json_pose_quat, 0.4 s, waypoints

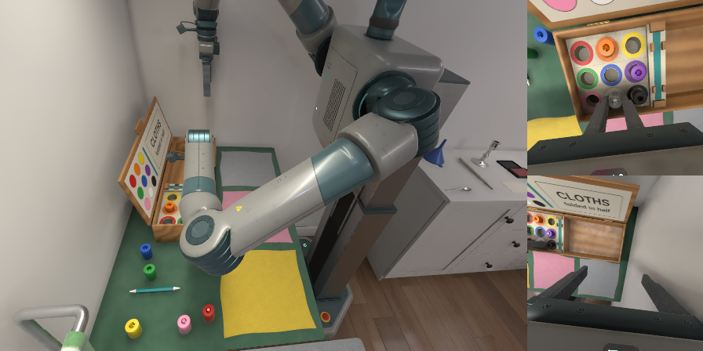R 471 -375 1127, 0 0 -100, 0 -100 0, 128. L 480 12 864, 0 0 -100, 0 -100 0, 30. Camera 429 639 1546, -17 -74 -65, -98 13 12
{"right": {"position": [0.471, -0.375, 1.127], "rotation": [0.000, 1.000, 0.000, -0.001], "gripper": 0.128}, "left": {"position": [0.480, 0.012, 0.864], "rotation": [0.000, -1.000, 0.000, 0.001], "gripper": 0.030}}

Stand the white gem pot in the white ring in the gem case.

{"left": {"position": [0.480, 0.012, 0.863], "rotation": [0.000, -1.000, -0.001, 0.001], "gripper": 0.045}}
